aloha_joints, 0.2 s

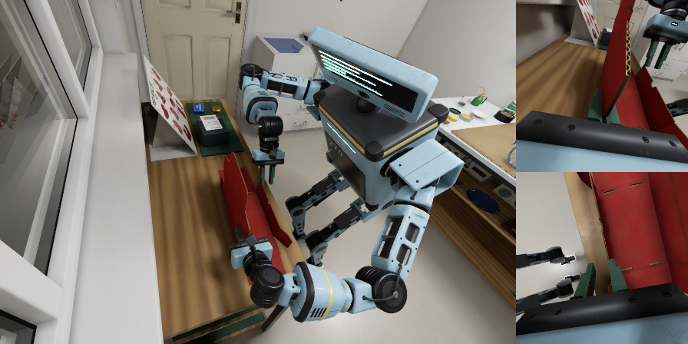R joints 125 33 -95 122 86 -61 3, 424 -18 83, 6 41 -91, 100 -8 3, 25. L joints 84 39 -46 76 125 -72 -79, 589 151 85, -3 -95 -33, -100 5 -5, 3. Torso joints 316. Base. Camera 775 488 734, -37 -61 -71, -92 37 16
[1.459, 0.678, -0.806, 1.321, 2.174, -1.263, -1.378, 0.02, 2.175, 0.580, -1.659, 2.125, 1.495, -1.069, 0.058, 0.23, 0.316, 0.000, 0.000, 0.000]

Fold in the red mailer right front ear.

[1.454, 0.673, -0.816, 1.311, 2.164, -1.264, -1.381, 0.03, 2.135, 0.670, -1.694, 2.259, 1.410, -1.050, 0.117, 0.18, 0.318, 0.000, 0.000, 0.000]
